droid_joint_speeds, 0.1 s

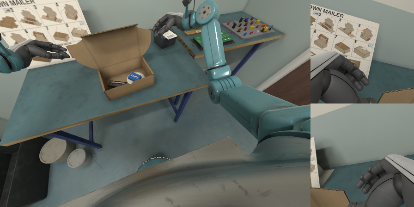R joints 60 21 -3 84 56 -73 40, 698 -205 964, 16 82 -54, 98 -19 0, 29, tips 15 24 125, 21 69 126, 4 69 125. L joints 65 49 -39 100 60 -48 76, 670 198 962, 27 -79 -55, -95 -32 0, 26, tips 16 -26 125, 21 -67 126, 4 -68 126. Torso joints 184. Base. Camera 187 -22 1219, 48 -17 -86, -33 -94 0

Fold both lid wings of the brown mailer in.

[-0.02, -0.15, -0.13, 0.14, -0.17, 0.04, 0.19, 0.79, 0.001, 0.009, 0.000, 0.000, -0.012, 0.000, -0.001, -0.012, 0.000, 0.05, -0.25, -0.07, 0.11, -0.40, -0.22, 0.33, 0.83, 0.000, 0.000, 0.000, 0.000, 0.018, 0.001, 0.000, 0.012, 0.000, 0.000, 0.000, 0.000, 0.00]
